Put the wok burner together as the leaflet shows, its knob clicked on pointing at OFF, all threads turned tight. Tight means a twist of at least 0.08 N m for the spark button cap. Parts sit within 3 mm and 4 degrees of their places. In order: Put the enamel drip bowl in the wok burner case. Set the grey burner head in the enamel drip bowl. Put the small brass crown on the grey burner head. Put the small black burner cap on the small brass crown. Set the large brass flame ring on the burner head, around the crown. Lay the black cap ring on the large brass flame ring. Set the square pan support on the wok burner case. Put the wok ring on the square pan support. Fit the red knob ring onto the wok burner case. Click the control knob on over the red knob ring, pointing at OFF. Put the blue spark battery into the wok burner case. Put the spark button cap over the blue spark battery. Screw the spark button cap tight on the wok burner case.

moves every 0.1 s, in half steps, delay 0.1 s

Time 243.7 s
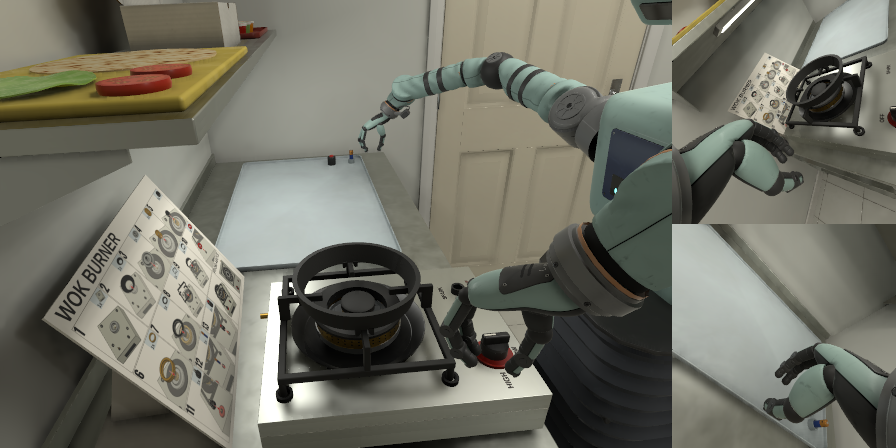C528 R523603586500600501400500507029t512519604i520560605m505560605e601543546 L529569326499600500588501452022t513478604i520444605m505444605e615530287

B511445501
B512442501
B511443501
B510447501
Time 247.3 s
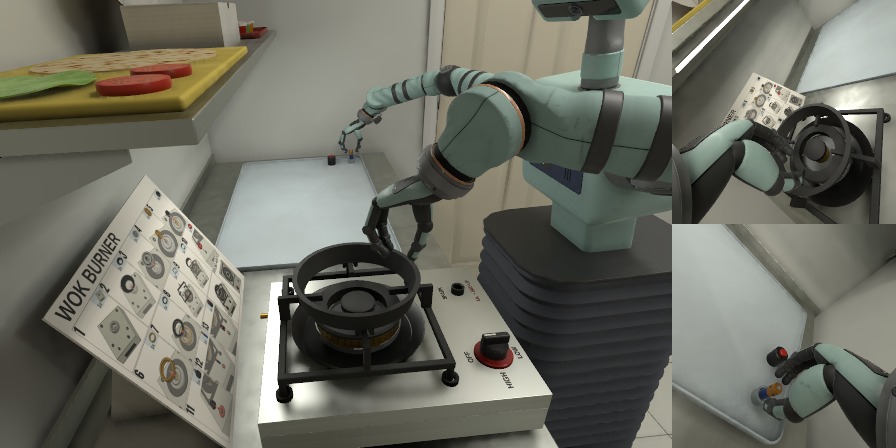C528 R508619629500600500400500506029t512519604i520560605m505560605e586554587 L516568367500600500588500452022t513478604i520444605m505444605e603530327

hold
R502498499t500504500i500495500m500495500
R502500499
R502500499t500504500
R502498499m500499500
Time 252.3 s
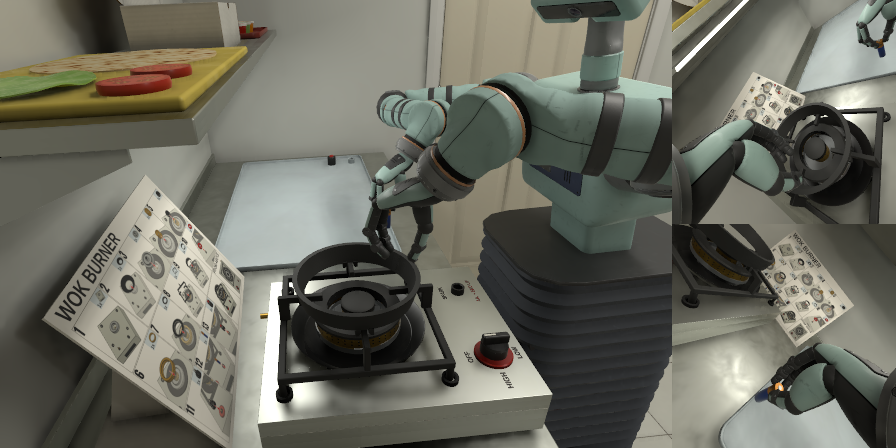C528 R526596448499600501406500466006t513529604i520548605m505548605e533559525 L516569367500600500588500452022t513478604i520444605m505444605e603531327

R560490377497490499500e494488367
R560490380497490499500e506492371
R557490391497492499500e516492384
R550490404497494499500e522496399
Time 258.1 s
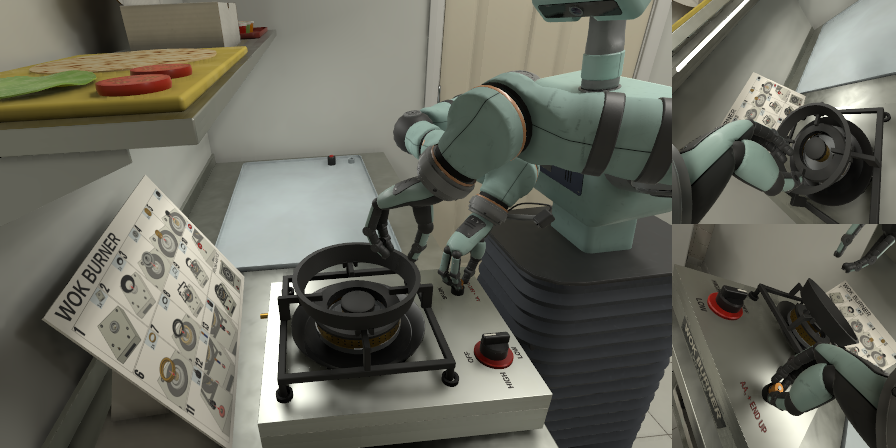C528 R548606401498600500411498455010t512528604i520549606m505551606e540562480 L516569367499600500588500452022t513478604i520444605m505444605e603530327

Rt500493500i500509500m500508500
Rt500488500i500513500m500512500
Rt500485500i500515500m500514500
Rt500490500
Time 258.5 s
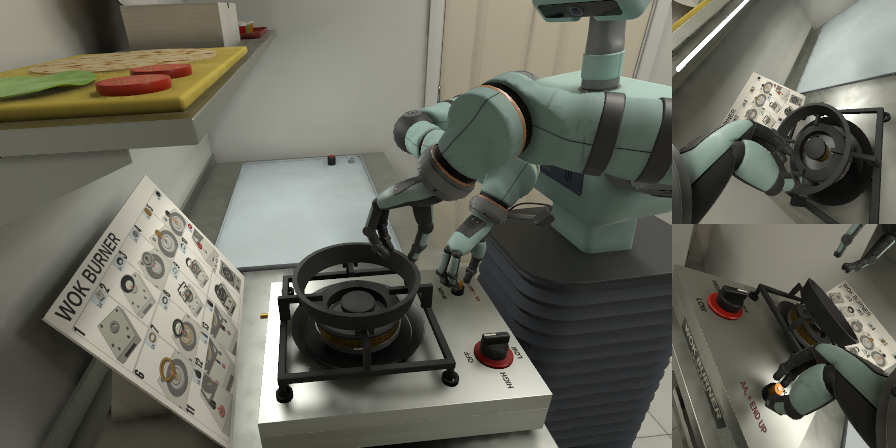C528 R548606401498600500411498455029t512519604i520560606m505560606e540562480 L516569367499600500588500452022t513478604i520444605m505444605e603530327

hold
hold
Rt501499500
hold
hold
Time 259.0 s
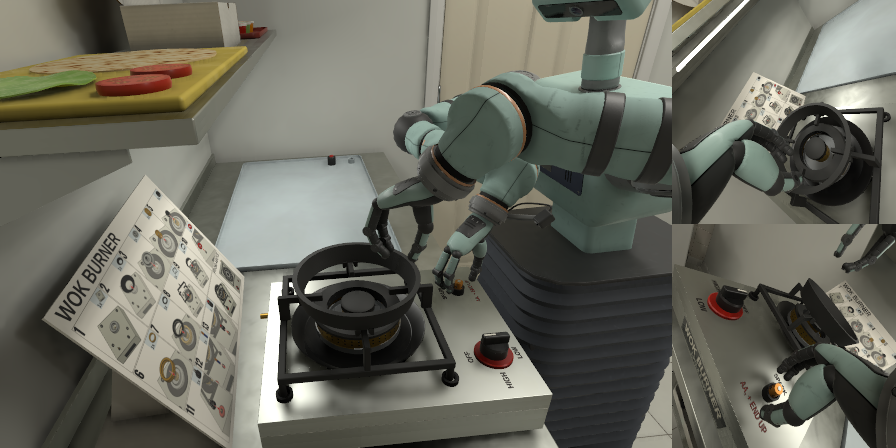C528 R548607401498600500411498455044t513511604i520568606m505568606e540562480 L516569367499600500588500452022t513478604i520444605m505444605e603530327

R501498502
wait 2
R502496503
R502494503
R502490503
R502482503
R501472506500502500500
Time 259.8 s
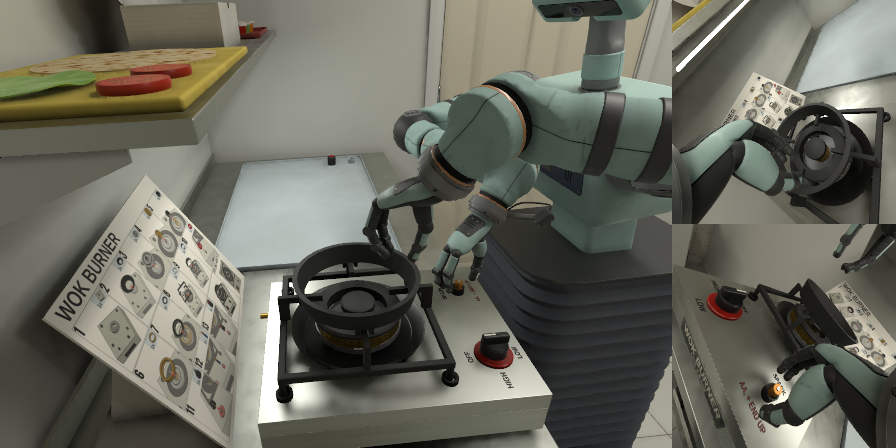C528 R548605401498600500411498455044t513511604i520568606m505568606e540561481 L516569367499600500588500452022t513478604i520444605m505444605e603530327

R498458520
R491454544500506500500e482476533
R481470583500512500500e473482564
R472488616500516500500e467484598
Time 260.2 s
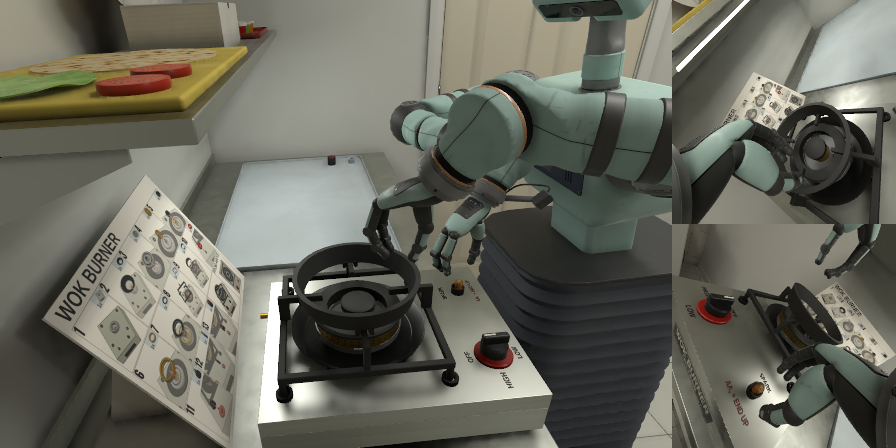C528 R546598408498600499409498458044t513511604i520568606m505568606e536556489 L516569366499600500588500452022t513478604i520444605m505444605e603530327

R466500637500518500500e472488618
R464506646502520499500e481494631
R465508647502520499500e494498637
R467508646502520499500e509502643
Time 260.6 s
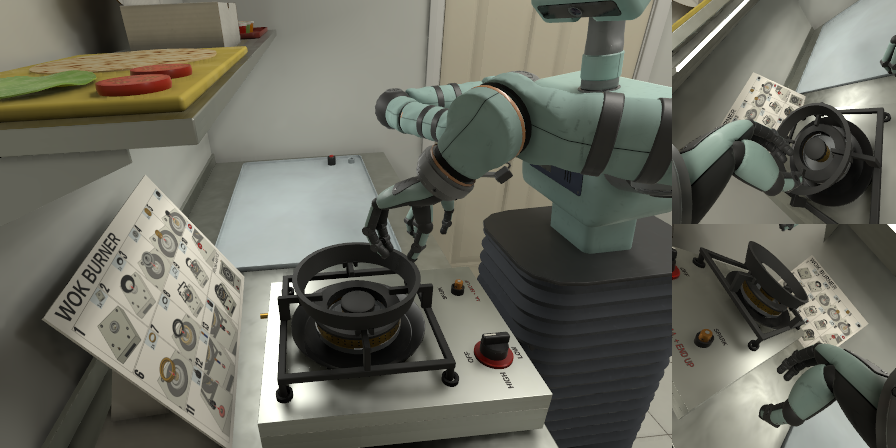C528 R538598437498600498404498471044t513511604i520568606m505568606e532555517 L516569367499600500588500452022t513478604i520444605m505444605e603530327

R465508647503520498500e527506646
R465508647503520498500e545508650
R465508647502520499500e566508649
R465510647503520501500
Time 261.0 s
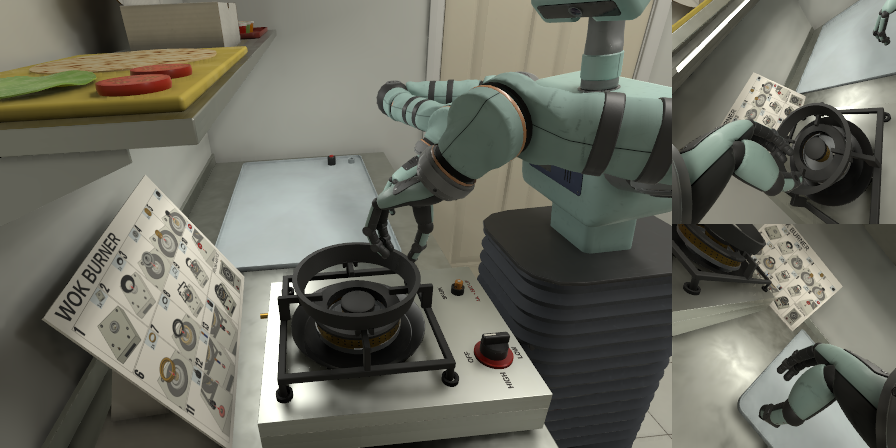C528 R530600469499600499401499485044t513511604i520568606m505568606e541556551 L516569367499600500588500452022t513478604i520444605m505444605e604530327

R465510647503520501500
R465508647502520499500
R466506645500520500500
R466506645501520502500
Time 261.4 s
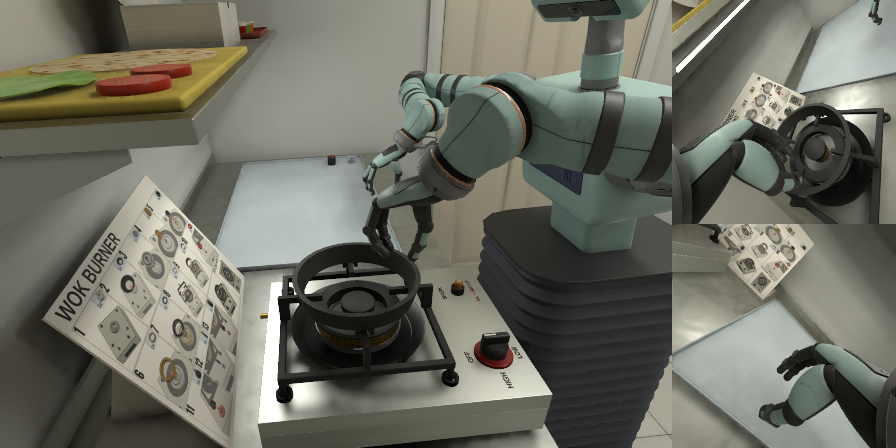C528 R522603501500600499400500500044t513511604i520568606m505568606e566551577 L516569367499600500588500452022t513478604i520444605m505444605e603530327

R464508646503520501500
R465508643502520499500
R465506643500520500500
R465506643500520500500
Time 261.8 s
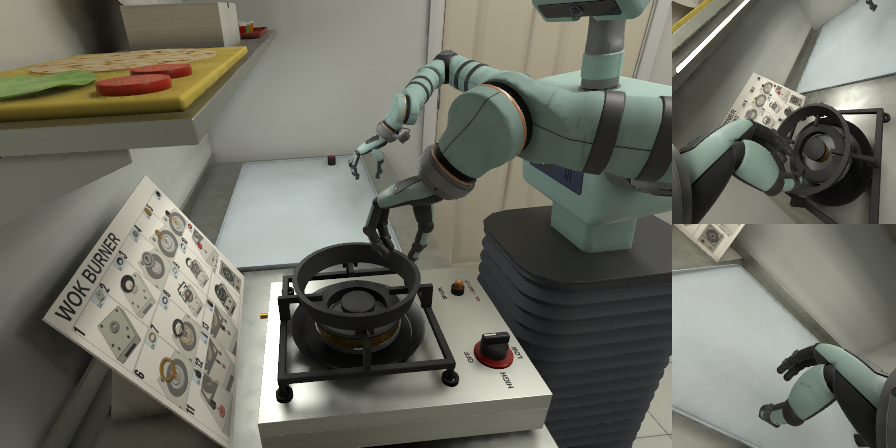C528 R514605533500600500401500515044t513511604i520568606m505568606e587539585 L516569367499600500588500452022t513478604i520444605m505444605e603530327

R465506643500518500500
R465506643501518502500
R467506642501520502500
R466508640500520500500
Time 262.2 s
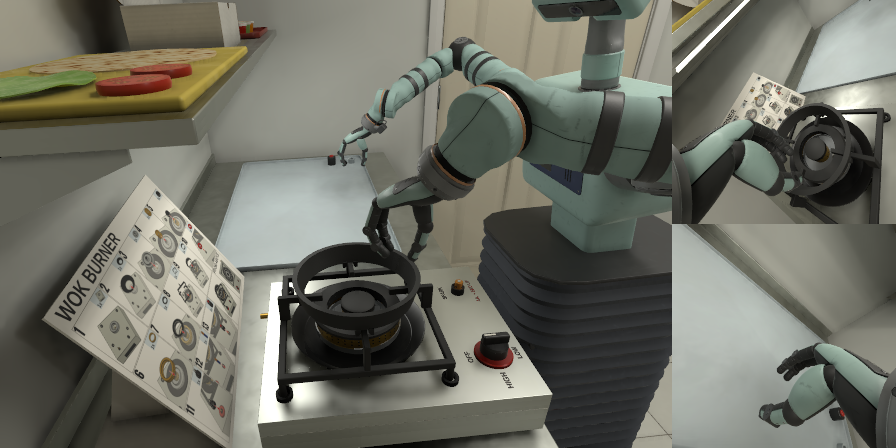C528 R506607566500600500404500529044t513511604i520568606m505568606e593534585 L516569367499600500588500452022t513478604i520444605m505444605e603530327

R464508641500520500500
R464508641500520500500
R466510640501520502500
R466510633503520501500
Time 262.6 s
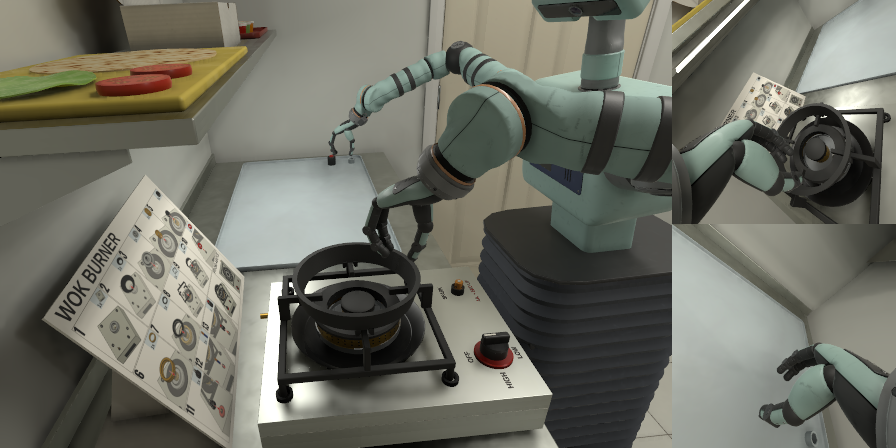C528 R498609598500600499410501543044t513511604i520568606m505568606e588541586 L516569367499600500588500452022t513478604i520444605m505444605e603530327

R468508620502518499500e446554487
R474506598500514500500
R480502569501510502500
R487502542501506502500
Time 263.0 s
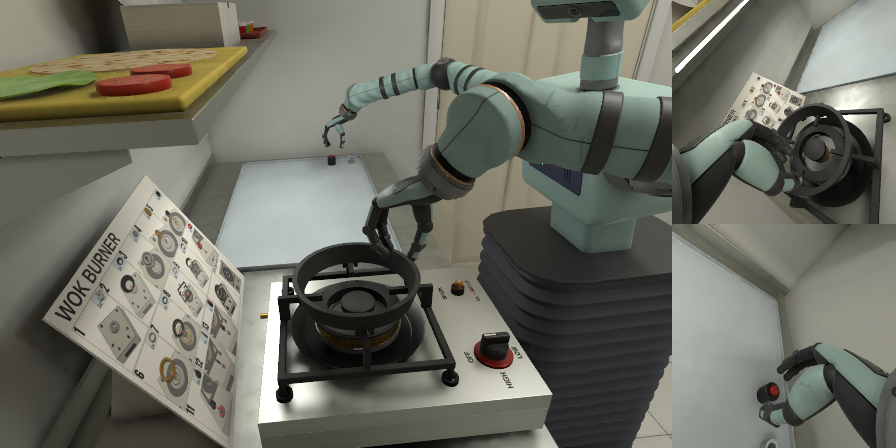C528 R492610624500600499416501554044t513511604i520568606m505568606e577552583 L516569367500600500588500452022t513478604i520444605m505444605e603531327

R494502517500504500500
hold
R500498496
hold
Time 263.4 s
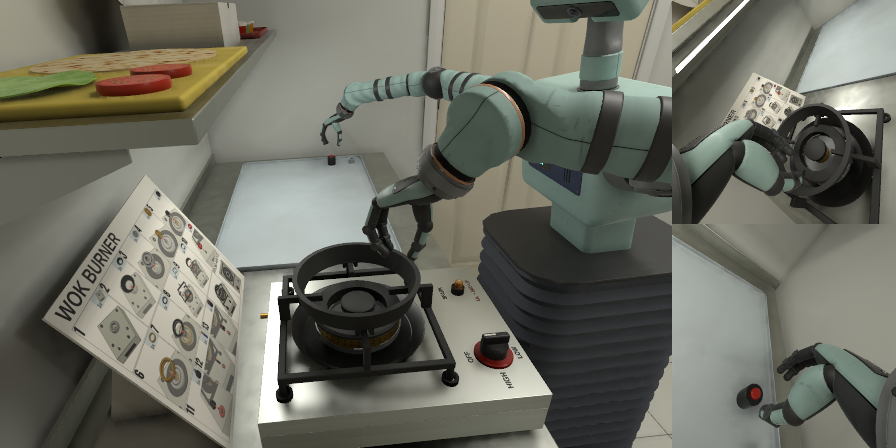C528 R490611628500600499417500556044t513511604i520568606m505568606e574554582 L516568367499600500588500452022t513478604i520444605m505444605e603531327

hold
hold
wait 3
R502496496
R503496494
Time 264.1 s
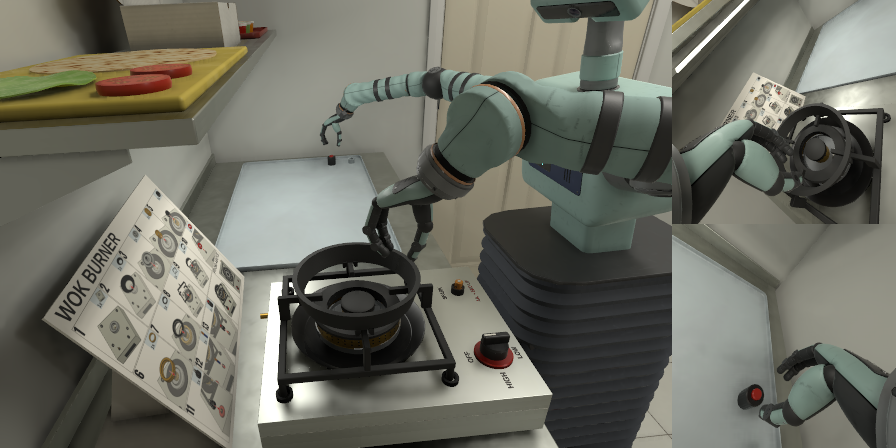C528 R490611628500600499417500556044t513511604i520568606m505568606e574554582 L516568367500600500588500452022t513478604i520444605m505444605e603531327

hold
hold
R502498499
R501506497
R500518496
